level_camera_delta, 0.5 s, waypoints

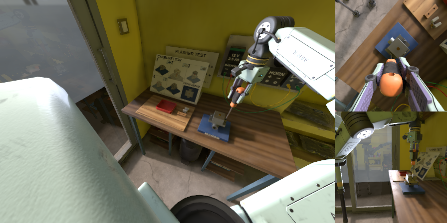R 315 303 412, -1 100 -1, -29 1 96, 31. Base. Camera 1353, 0 69 72, 100 0 0

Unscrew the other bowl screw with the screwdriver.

R501500505501639501491 B500500500
